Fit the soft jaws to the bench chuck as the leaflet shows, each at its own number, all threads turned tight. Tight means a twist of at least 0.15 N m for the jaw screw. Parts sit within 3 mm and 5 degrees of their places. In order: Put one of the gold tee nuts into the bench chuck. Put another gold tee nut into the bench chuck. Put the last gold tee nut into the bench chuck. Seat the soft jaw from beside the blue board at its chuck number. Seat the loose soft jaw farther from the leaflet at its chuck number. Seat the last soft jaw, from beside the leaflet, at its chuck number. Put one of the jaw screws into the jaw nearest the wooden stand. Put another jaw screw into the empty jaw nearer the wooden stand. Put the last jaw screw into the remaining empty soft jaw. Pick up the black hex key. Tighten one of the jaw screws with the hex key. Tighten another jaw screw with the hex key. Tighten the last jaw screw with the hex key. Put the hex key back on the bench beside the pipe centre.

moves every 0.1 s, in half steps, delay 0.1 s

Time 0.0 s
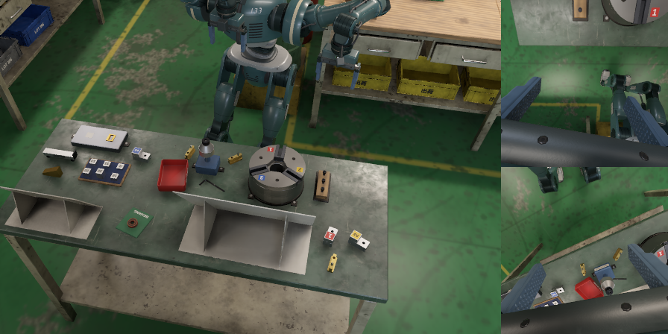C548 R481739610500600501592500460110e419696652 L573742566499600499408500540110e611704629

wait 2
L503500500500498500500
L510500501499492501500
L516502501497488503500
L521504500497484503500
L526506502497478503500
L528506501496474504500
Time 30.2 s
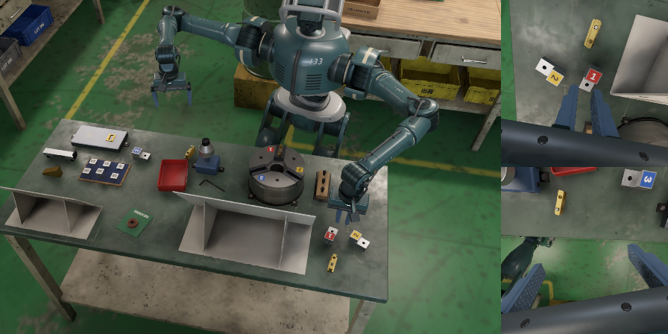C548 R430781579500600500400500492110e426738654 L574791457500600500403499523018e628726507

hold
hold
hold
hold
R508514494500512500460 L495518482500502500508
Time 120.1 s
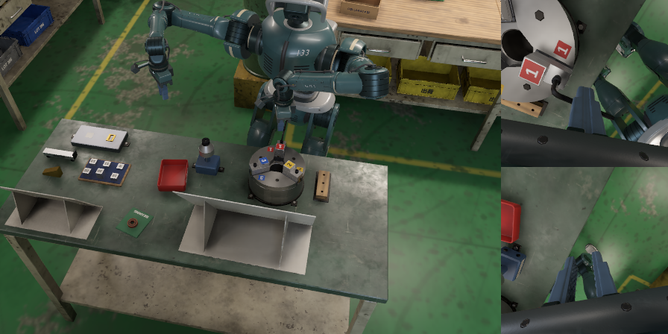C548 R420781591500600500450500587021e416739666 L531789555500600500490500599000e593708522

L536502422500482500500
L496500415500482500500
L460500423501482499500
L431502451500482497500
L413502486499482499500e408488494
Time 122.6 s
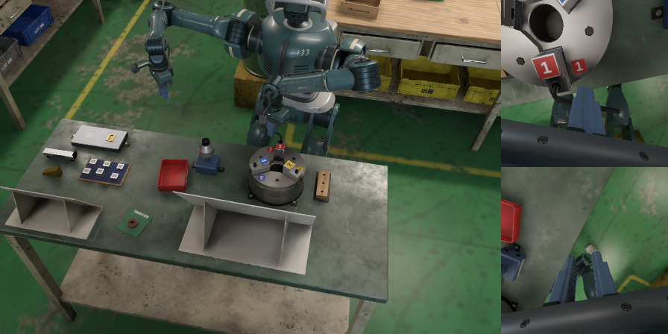C548 R420781591500600500450500587021e416739666 L521789551500600500419500559000e584703525

L586500489500482500500
L574500451500482500500
L543500426501482499500
L506502413501482499500e538518497
L467502421500482497500
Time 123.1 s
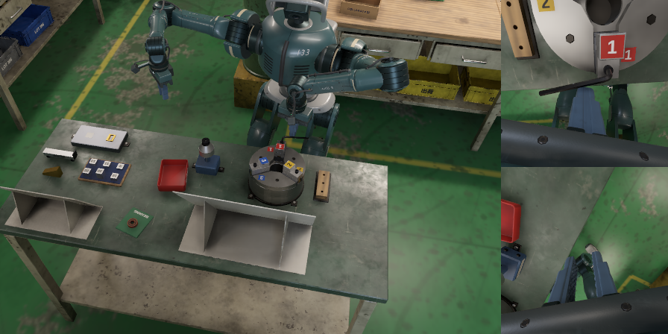C548 R420781591500600500450500587021e416739666 L540789547499600501410499544000e605704525

L434502442499482499500
L417502478499482499500
L416500518500482500500
L432498554499482501500e417482511
L463500580499482501500e437472521
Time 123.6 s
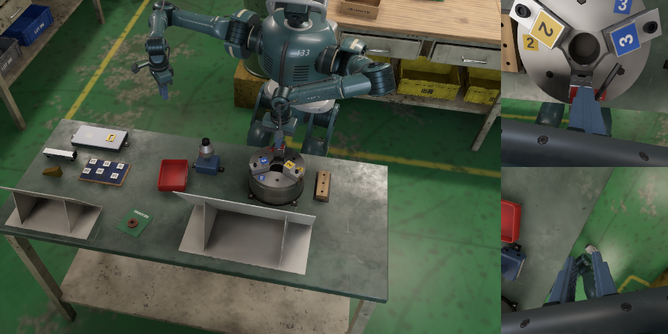C548 R420781591500600500450500587021e416739666 L524789536500600501404500529000e591706523

L501500585499484501500e469470523
L540500577500486500500e505472518
L569498549500490500500e542478511
L587500514e578488503
L582500475e598504497
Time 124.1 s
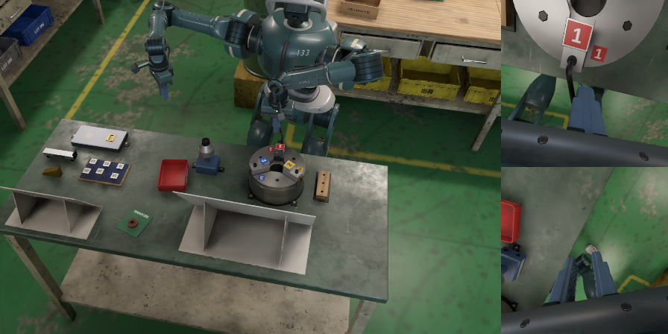C548 R420781591500600500450500587021e416739666 L527789555500600499401500515000e586698528

L565500440e596520493
L532500423e568526491
L498502422e526522489
L470502435e490514488
L457500453e467508489
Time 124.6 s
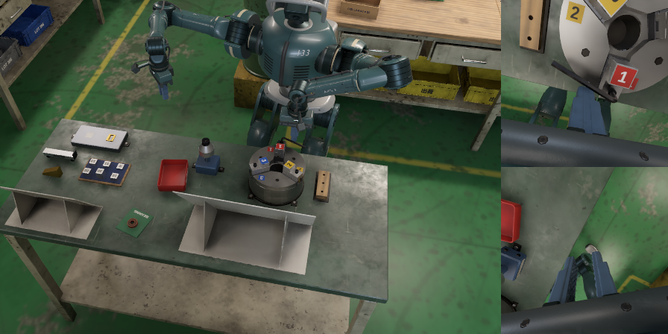C548 R420781591500600500450500587021e416739666 L539789541499600500401499515000e606703527

L453500474500500500500e459504492
L455500487
L466500496
L481500497
hold
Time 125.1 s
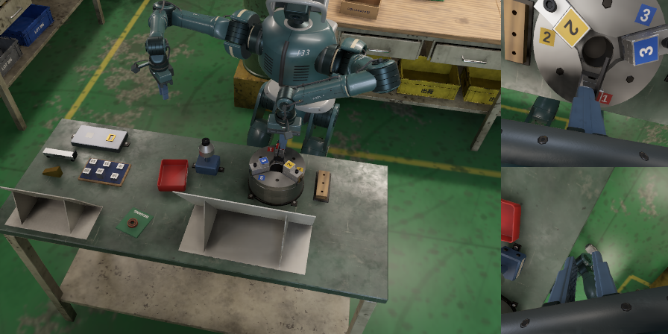C548 R420781591500600500450500587021e416739666 L530790534501600501401501515000e596704525

hold
L501498496
L513492495
L518476498
L519464506499500501526
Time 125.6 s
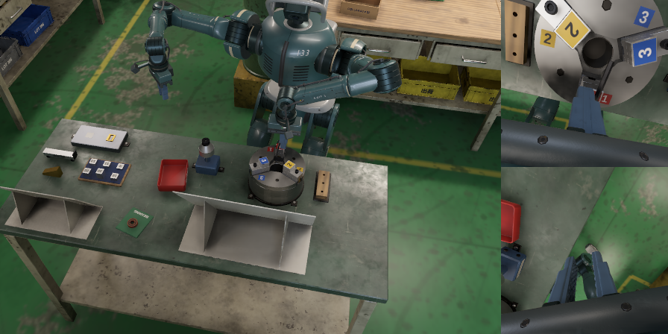C548 R420781591500600500450500587021e416739666 L531788534500600501401500515000e598704525

L505472521500506500500
L490486534500512500500
L482496543500514500500
L485500543500514500500
L491502527e479490505
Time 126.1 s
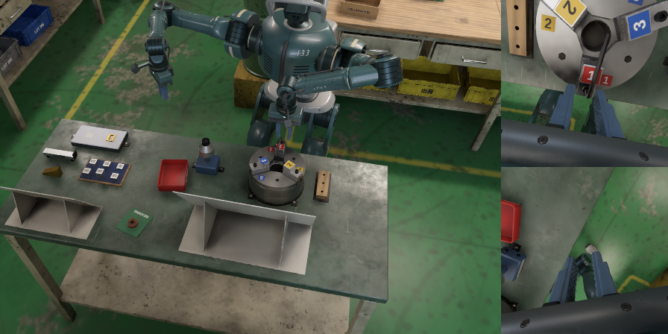C548 R420781591500600500450500587021e416739666 L530783541500600500403500523026e599701527

hold
L500500500501500499500
hold
hold
L499514501
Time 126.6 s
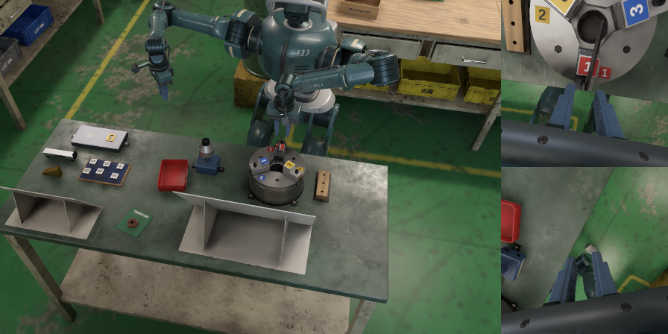C548 R420781591500600500450500587021e416739666 L529783544500600501403500525026e596700527

L497526500499498501500
L499532501
L500528500
L500518500
hold
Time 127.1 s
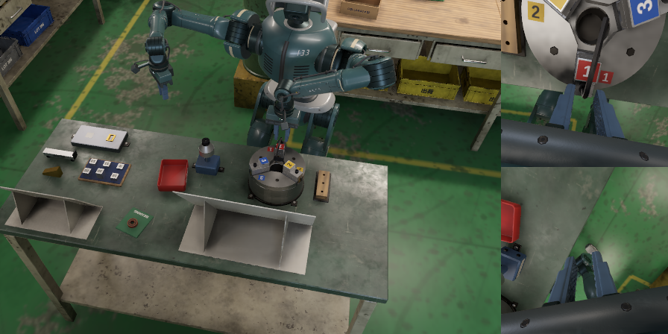C548 R420781591500600500450500587021e416739666 L529790544500600500403500524026e594702526

hold
L500498500500500500474
hold
hold
hold
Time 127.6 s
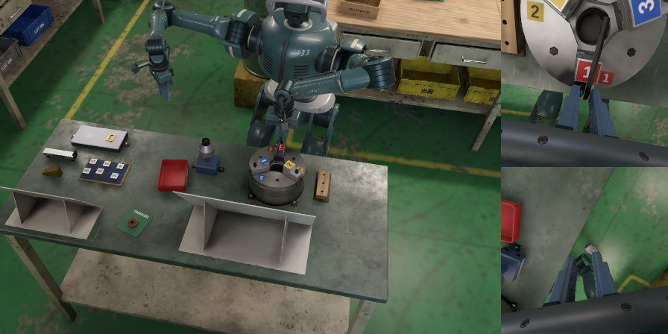C548 R420781591500600500450500587021e416739666 L529790544500600500403500524009e593702525

hold
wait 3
L500490500
L500478500
L500464500
L497456497500506500500
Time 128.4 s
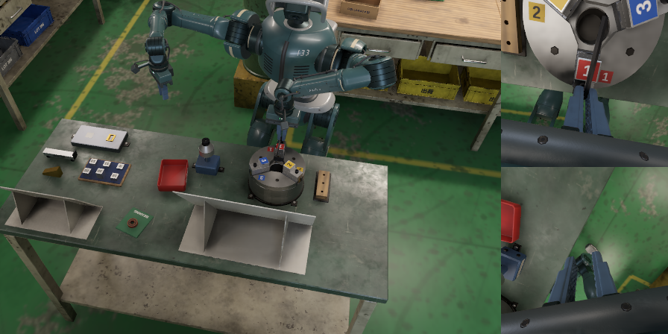C548 R420781591500600500450500587021e416739666 L529788544500600500403500524006e594702526

L484450482500538500500e507494504
L466454463499574499500e491510492
L440468435499596501500e469530480
L418484412497604503500e448544474
L411506405499608504500e436554472
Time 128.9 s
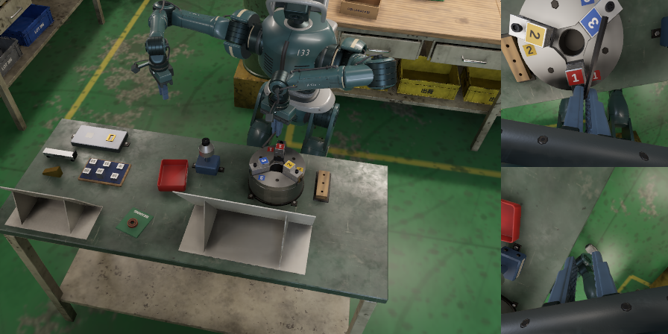C548 R420781591500600500450500587021e416739666 L522776536499600500424500565006e594703525

L418522415499604504500e435556476
L445530442499588504500e455546484
L472528472497566503500
L490518491497536503500
hold
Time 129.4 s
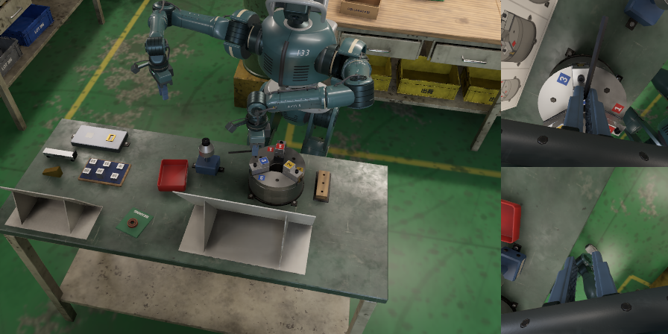C548 R420781591500600500450500587021e416739666 L505781518497600501497499600006e580716520

hold
L500500500500500500500
hold
L501502499500500503500
L503508497501500511500
L506518497501500523500
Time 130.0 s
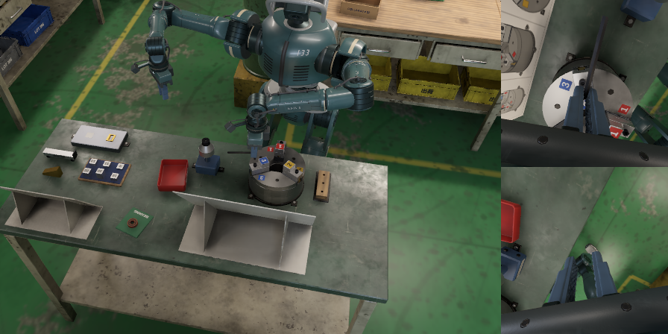C548 R420781591500600500450500587021e416739666 L505782517495600500503500600005e581717519

L504524498501498525500
L501524501502498521500
L499518501502496513500
L500512500502496504500
L501506499500502500500
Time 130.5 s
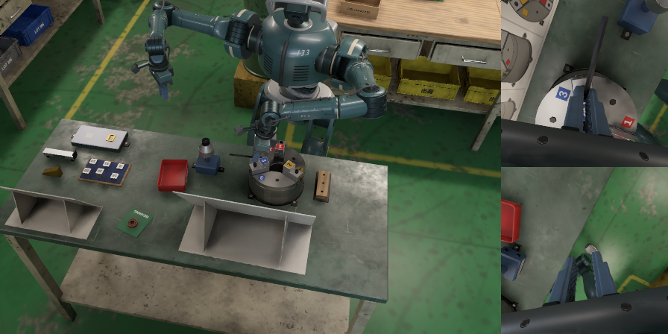C548 R420781591500600500450500587021e416739666 L505788517478598501501499600005e591722517

L503504497499508499500
L503504500498506496500
L502504504499498489500
L499506501500490479500
L494504497502488474500
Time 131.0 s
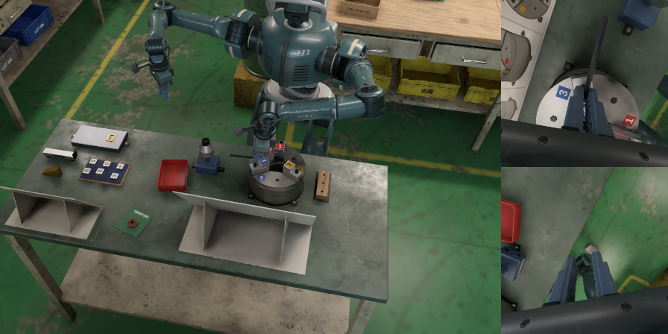C548 R420781591500600500450500587021e416739666 L506788517484599501502499600005e589722517

L494502497499502480500
L497502500498518487500
L499504501498510496500e486496503
L499506501500496500500
hold
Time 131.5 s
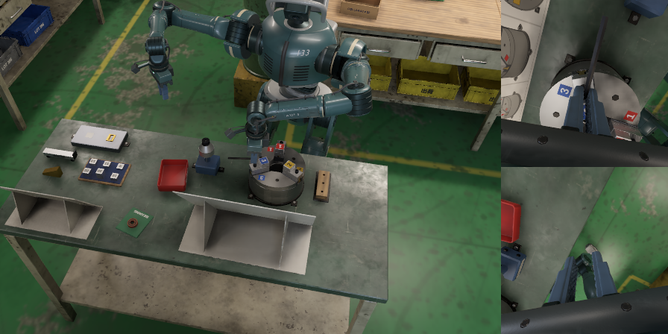C548 R420781591500600500450500587021e416739666 L505789517497600500504500600006e580720518

hold
L500496500
L500488500500494500500
L499488499500470500500
L500494497500446500500
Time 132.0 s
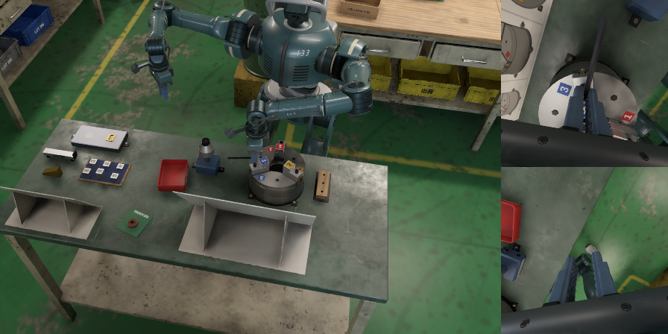C548 R420781591500600500450500587021e416739666 L505787517497600500498500600005e580720518

L500500497500432500500e497484506
L501502499500434500500
L501504499500460500500
L500508500501486499500
L500510500
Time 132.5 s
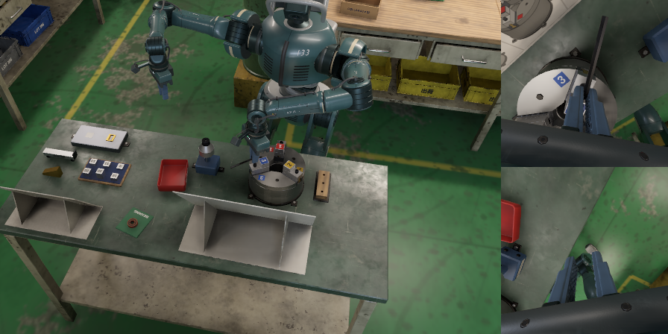C548 R420781591500600500450500587021e416739666 L505788516497600499453499588006e580717519

L500512500500500500500
hold
hold
L500504500
L500496500500506503500
L500494500499530510500e522500496
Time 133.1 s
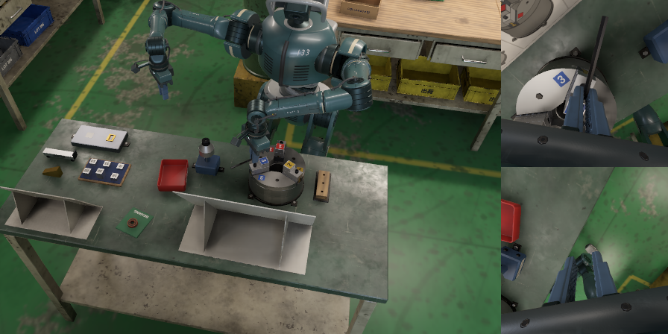C548 R420781591500600500450500587021e416739666 L505788516497600499452499588005e579717519

L501494501498556520500
L503496503494568524500
L503500503493564523500
L501502501495538514500
L500506500500510506500
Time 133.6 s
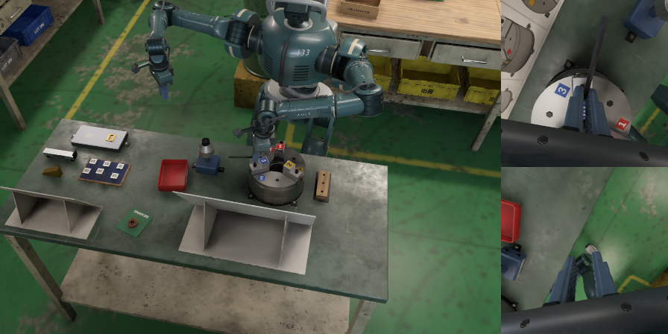C548 R420781591500600500450500587021e416739666 L505787517481598500496499600005e589721517

L501504499500504500500e501498501
L503502497499508499500e499496501
L501502501498504496500
L500504506500496492500
L499504501501490482500
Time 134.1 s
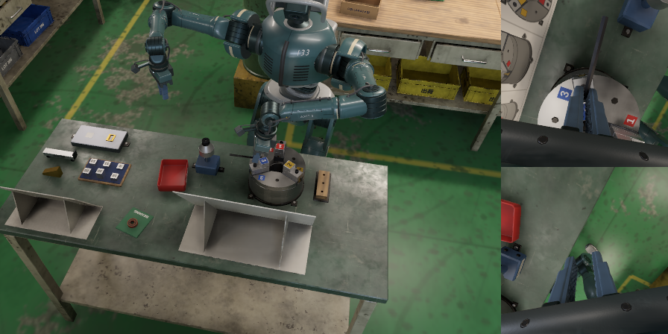C548 R420781591500600500450500587021e416739666 L506788517480598501504500600005e590721517

L496502496502490474500
L496502499500502479500
L496502502498516487500
L499504501498510496500
L499506501500498500500
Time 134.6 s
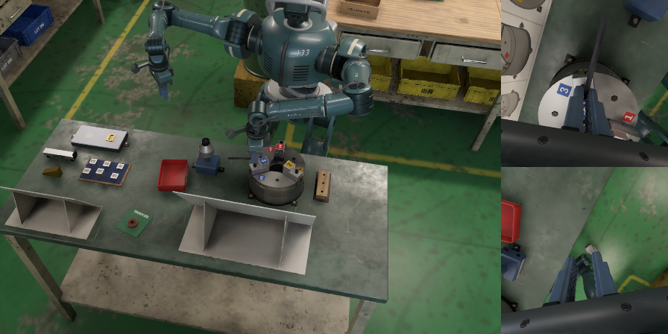C548 R420781591500600500450500587021e416739666 L505788517496600501504499600005e580720518

L500504500500494500500
hold
hold
L500502500500500500513
hold
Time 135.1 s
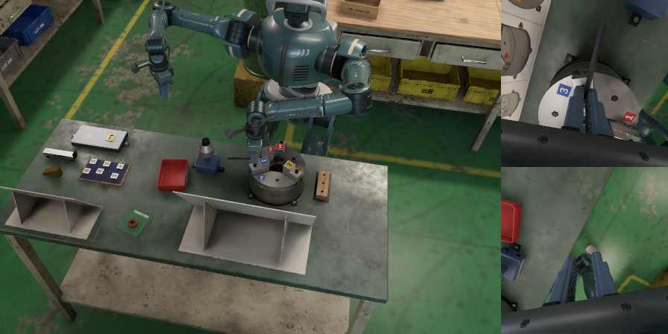C548 R420781591500600500450500587021e416739666 L505789517497600501503500600005e580720518

hold
hold
L500498500
L500484500
L498472496
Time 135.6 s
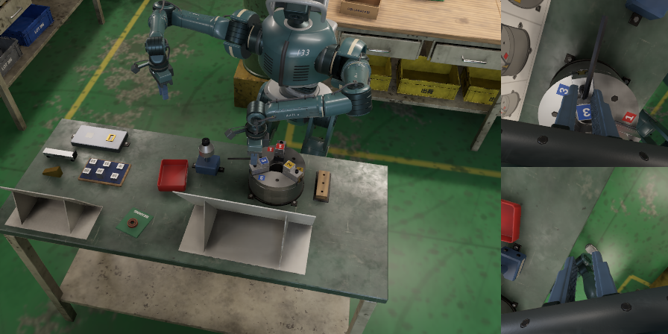C548 R420781591500600500450500587021e416739666 L505789517497600501503500600018e580720518

L493472478
L487482461500500500482e487494505
L482496454
L481508458
L479520481
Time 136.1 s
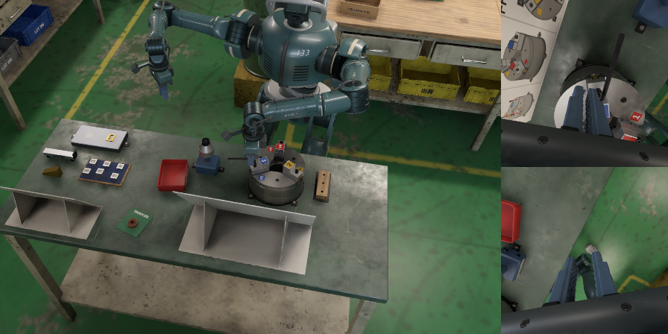C548 R420781591500600500450500587021e416739666 L502784509497600501503500600002e577719519

L478526504
L476520521
L476510529
L481502539
L488500549500498500500
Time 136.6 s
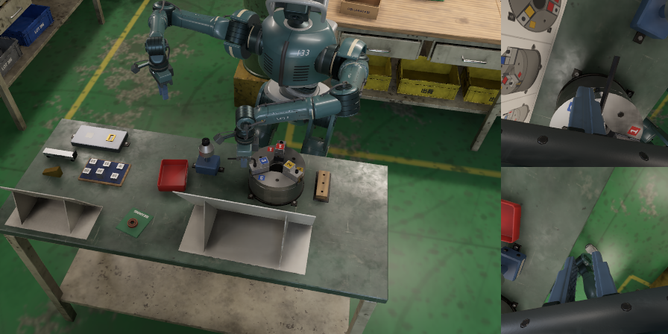C548 R420781591500600500450500587021e416739666 L496788512497600500503500600000e571722519

L503500559500492500500e500482506
L521500563501484501500e516474503
L552500556500480500500
L577498537500482500500
L586500500500482500500
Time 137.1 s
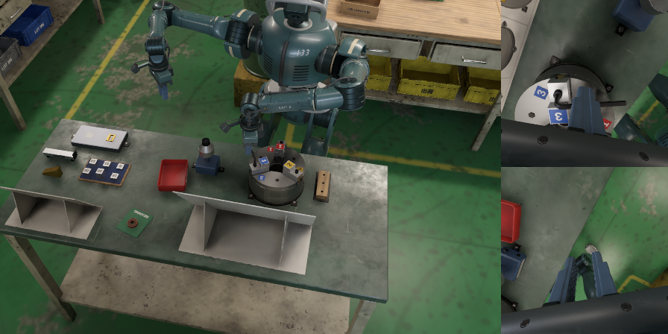C548 R420781591500600500450500587021e416739666 L502789527497600500491500600000e574718520

L579500464501482499500
L552502431501482499500e554504495
L520502416501482499500e522508496
L478502418501482499500e477516495
L444502433501482499500e442516499
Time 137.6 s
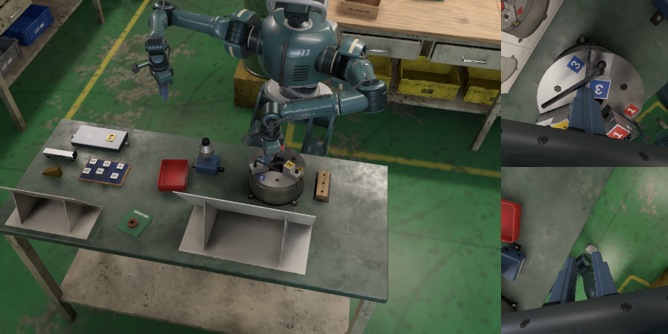C548 R420781591500600500450500587021e416739666 L516789513497600500475499597000e590717518

L419502467500482500500
L412500504497482500500
L424500545499482501500
L450500573500482500500e454486518
L490500585500482500500e488472513
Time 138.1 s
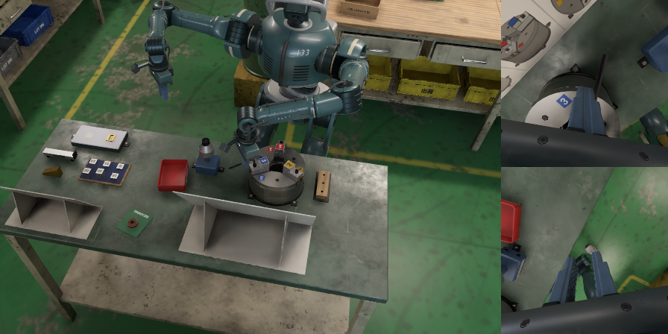C548 R420781591500600500450500587021e416739666 L496789512497600500459499591000e572720520

L528498582499482501500e522466506
L564498558500482500500e554470497
L583500527500482500500e573478494
L586500486500482500500e580488492
L573500453501482499500e575500492
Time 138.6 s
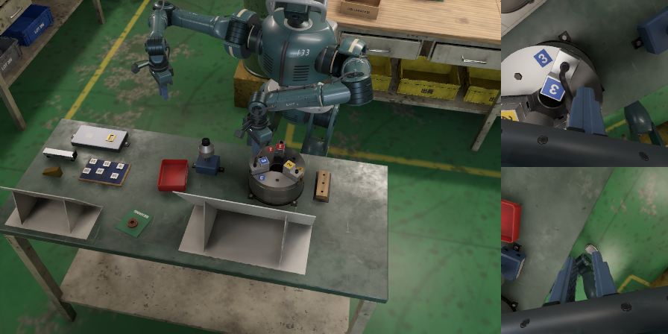C548 R420781591500600500450500587021e416739666 L509789527496600498444500583000e579713521

L539500425501482499500e542510492
L504502412501482499500e507518493
L464502421500482500500e464518495
L434502445500482500500
L416502483500482500500
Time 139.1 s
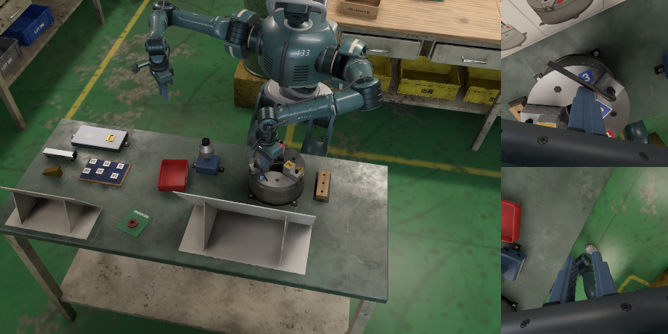C548 R420781591500600500450500587021e416739666 L511789508497600499431499572000e586716519

L415502520499482499500
L435500557499482499500e436492520
L463498580499482501500e466478520
L507498585499482501500e502468513
L545500576500482500500e533464506
